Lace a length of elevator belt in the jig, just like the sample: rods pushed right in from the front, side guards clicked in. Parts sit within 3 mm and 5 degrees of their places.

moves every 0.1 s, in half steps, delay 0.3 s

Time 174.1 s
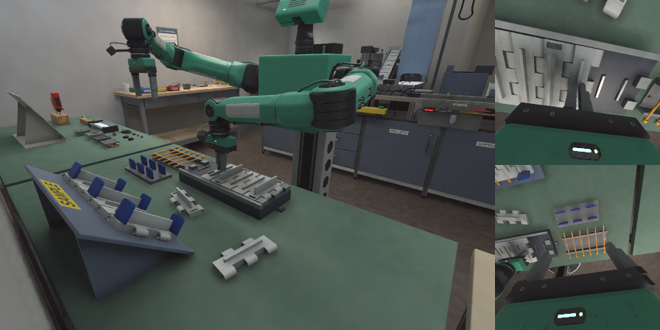C522 R409528488500600500426500567110e415493579 L478589454500600499426500567005e551523397

L504486500
L504466500e498474500
L508448478e514466490
L517438440500504500500
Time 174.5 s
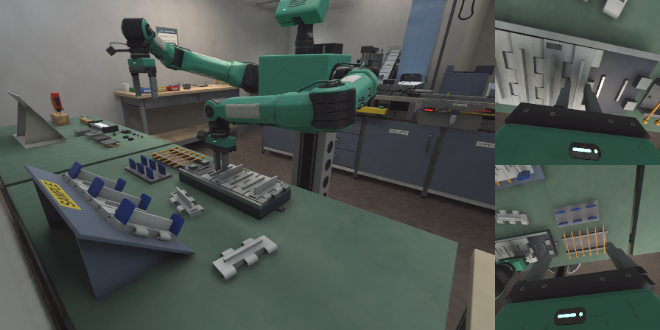C522 R409528488500600500426500567110e415493578 L478589454500600500426500567026e551523397

L526448404500506500500
L528466385500506500500
L530484379500506500500
L530494377500508500500
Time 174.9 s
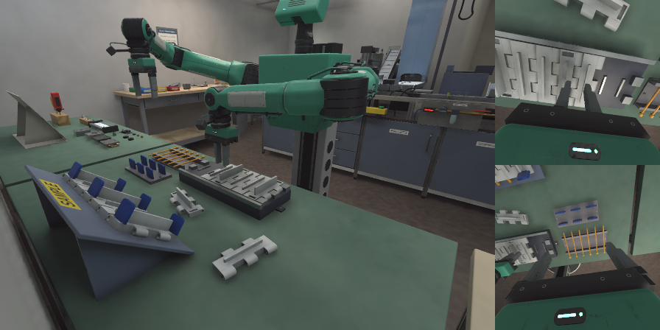C522 R409528488500600500426500567110e415493579 L481577442500600499427500568026e560516392

L530498375500508500500
L530498377498506500500
L532498377498506500500
L532498377500506500500
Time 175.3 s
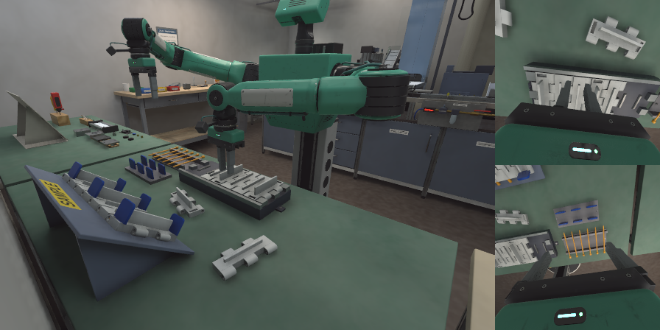C522 R409528488500600500426500567110e415493579 L486575414500600500431500572026e576515386

L530500377500506500500
L530506377498508500500
L528518381498508500500e518506496
L528534389498506500500e506510498
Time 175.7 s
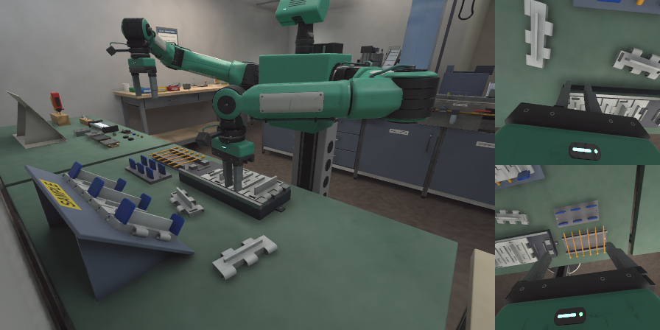C522 R409528488500600500426500567110e415493579 L493575387500600500434500576026e586516383

L522544414
L513548454498502502500
L504538486
L502522500
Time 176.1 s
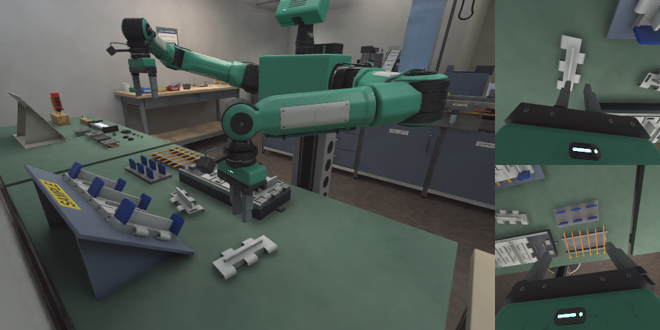C522 R409528488500600500426500567110e415493579 L498582363501600500438501578026e590518383

L500508502500500500500
hold
L502498502
hold
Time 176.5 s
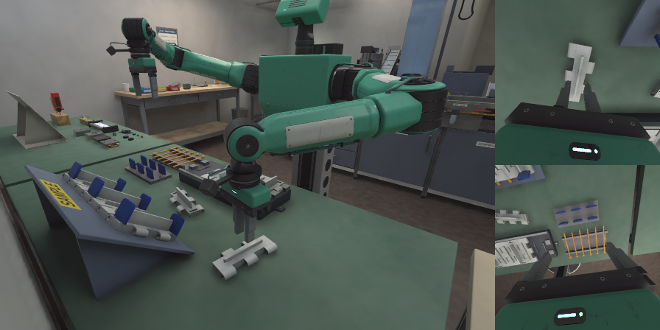C522 R409528488500600500426500567110e415493579 L499588361500600499439500579026e589521383

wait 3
L500498502
L500498504
hold
hold
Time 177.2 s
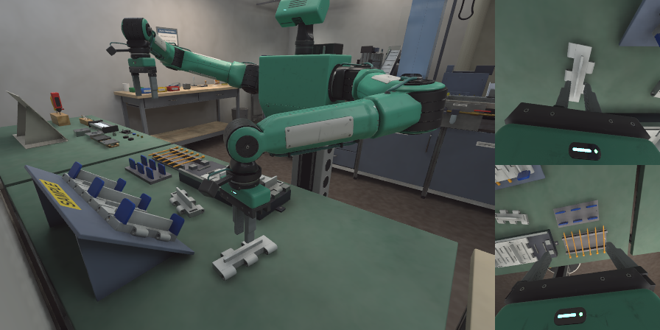C522 R409528488500600500426500567110e415493579 L499588361500600499439500579026e589521383

hold
L502508500
L502520500
L502532502
L502536502
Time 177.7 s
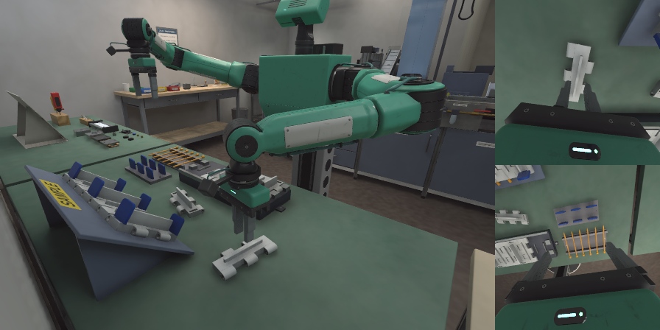C522 R409528488500600500426500567110e415493579 L498588362500600499439500579026e589522383

L502534502
L502522502
L502512502
hold
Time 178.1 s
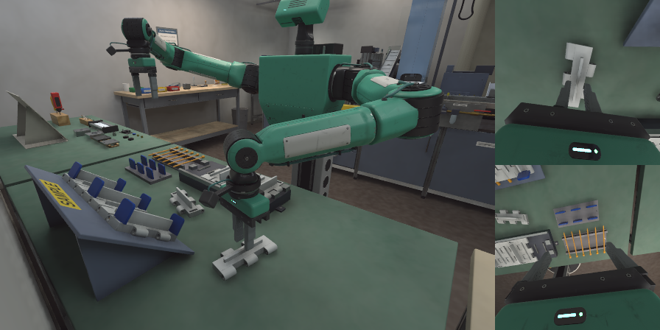C522 R409528488500600500426500567110e415493579 L499596362500600500439501579026e589525383

hold
L502498502500500500474
hold
hold
